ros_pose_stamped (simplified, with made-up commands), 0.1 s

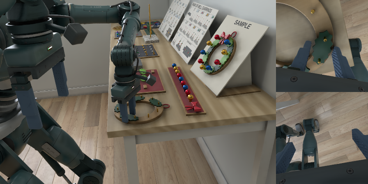R 281 -289 1044, 0 0 -100, 0 -100 0, 110. L 364 35 824, 0 1 -100, -36 -93 -1, 42. Base. Camera 503 -670 1253, -13 89 -43, 99 11 -7
right_pose: {position: {x: 0.2809, y: -0.2888, z: 1.0442}, orientation: {x: -1.000, y: 0.000, z: 0.000, w: 0.000}}
right_gripper: {position: 0.1100}
left_pose: {position: {x: 0.3637, y: 0.0353, z: 0.8237}, orientation: {x: -0.983, y: 0.183, z: 0.002, w: 0.003}}
left_gripper: {position: 0.0415}
base: {forward: 0.0000, left: 0.0000, turn_left: 0.000}

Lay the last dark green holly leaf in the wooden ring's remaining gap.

right_pose: {position: {x: 0.2808, y: -0.2886, z: 1.0441}, orientation: {x: -1.000, y: 0.000, z: 0.000, w: 0.000}}
left_pose: {position: {x: 0.3633, y: 0.0357, z: 0.8362}, orientation: {x: -0.982, y: 0.187, z: 0.002, w: 0.003}}
left_gripper: {position: 0.0479}
base: {forward: -0.0002, left: 0.0000, turn_left: 0.000}
